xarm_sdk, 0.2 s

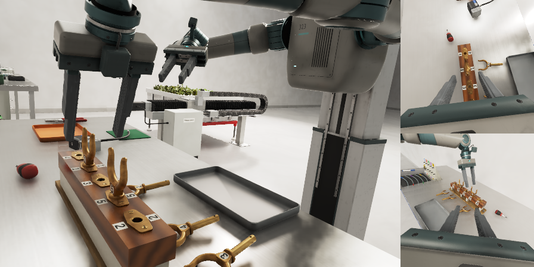R 610 -19 251, 55 69 -47, 78 -62 0, 45. L 830 237 165, 8 -42 -90, -98 -19 0, 68. Camera 873 724 274, -43 -88 -22, -90 42 8
right.set_servo_cartesian([610.4, -18.6, 250.9, 179.7, -61.9, 52.0])
right.set_gripper_position(299)
left.set_servo_cartesian([830.5, 237.0, 165.3, -180.0, -25.6, -79.0])
left.set_gripper_position(451)

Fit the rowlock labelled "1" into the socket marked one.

right.set_servo_cartesian([609.9, -18.3, 251.1, 179.6, -61.9, 52.0])
left.set_servo_cartesian([825.4, 261.1, 216.2, -180.1, -25.6, -79.1])
left.set_gripper_position(531)
